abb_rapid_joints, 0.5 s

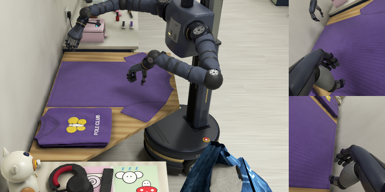R joints 77 58 -75 86 90 -50 -32, 642 -301 846, 24 -10 -96, 61 79 7, 38, tips 15 20 124, 21 73 125, 4 73 126, -12 74 122, -28 76 109. L joints 60 70 -63 130 84 -56 -8, 410 174 833, 5 -2 -100, -44 90 -4, 38, tips 15 -21 125, 21 -73 125, 4 -73 126, -12 -74 122, -27 -76 109. Torso joints 558. Base. Camera 1021 1668 1859, -33 -75 -57, -92 39 2
T_ROB_R: MoveAbsJ [76.6,58.2,-75.4,86.2,89.9,-49.7,-32.1], vmax, fine, tool0;
T_ROB_R: g_MoveTo 37.8;
T_ROB_R: Set_thumb [15.2,20.5,123.8];
T_ROB_R: Set_index [21.0,73.3,124.9];
T_ROB_R: Set_middle [4.0,73.1,125.6];
T_ROB_R: Set_ring [-12.4,73.7,121.7];
T_ROB_R: Set_little [-27.5,76.2,109.4];
T_ROB_L: MoveAbsJ [59.7,69.9,-63.2,130.5,84.0,-56.0,-7.5], vmax, fine, tool0;
T_ROB_L: g_MoveTo 37.7;
T_ROB_L: Set_thumb [15.2,-20.5,124.7];
T_ROB_L: Set_index [20.9,-73.4,124.9];
T_ROB_L: Set_middle [4.1,-73.2,125.8];
T_ROB_L: Set_ring [-12.3,-73.7,121.7];
T_ROB_L: Set_little [-27.4,-76.3,109.4];
Set_torso [557.7];
Set_base [0.0,0.0,0.0];

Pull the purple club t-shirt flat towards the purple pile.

T_ROB_R: MoveAbsJ [71.7,53.1,-73.7,72.7,98.8,-49.6,-57.2], vmax, fine, tool0;
T_ROB_R: Set_thumb [15.3,20.3,123.8];
T_ROB_R: Set_index [20.9,72.7,125.2];
T_ROB_R: Set_middle [4.1,73.8,125.5];
T_ROB_R: Set_ring [-12.4,73.9,121.8];
T_ROB_R: Set_little [-27.5,76.1,109.4];
T_ROB_L: MoveAbsJ [66.1,48.3,-69.4,127.7,77.2,-63.4,1.2], vmax, fine, tool0;
T_ROB_L: Set_thumb [15.3,-20.6,124.8];
T_ROB_L: Set_index [20.9,-72.7,125.2];
T_ROB_L: Set_middle [4.1,-73.7,125.5];
T_ROB_L: Set_ring [-12.4,-74.0,121.7];
T_ROB_L: Set_little [-27.4,-76.1,109.4];
Set_torso [556.7];
